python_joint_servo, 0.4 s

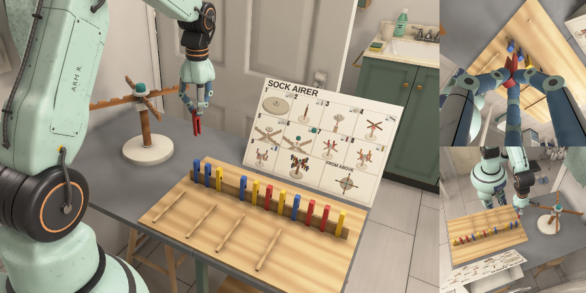R joints 21 23 94 3 60 77, 477 -173 1076, -1 2 -100, -16 -99 -2, 7, tips 0 -13 147, 8 5 145, -10 7 147. Torso joints 315. Base. Camera -402 -338 1540, 83 10 -55, 12 -99 0
arm.servo_j([0.359, 0.408, 1.639, 0.052, 1.040, 1.343])
arm.gripper.move(0.007)
arm.move_thumb(0.000, -0.013, 0.147)
arm.move_index(0.008, 0.005, 0.145)
arm.move_middle(-0.010, 0.007, 0.147)
torso.move(0.315)
base.move(0.000, 0.000, 0.000)

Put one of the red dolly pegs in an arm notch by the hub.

arm.servo_j([0.153, 0.446, 1.405, 0.050, 1.239, 1.739])
arm.gripper.move(0.000)
arm.move_thumb(0.000, 0.000, 0.141)
arm.move_index(-0.002, -0.001, 0.140)
arm.move_middle(0.002, -0.007, 0.138)
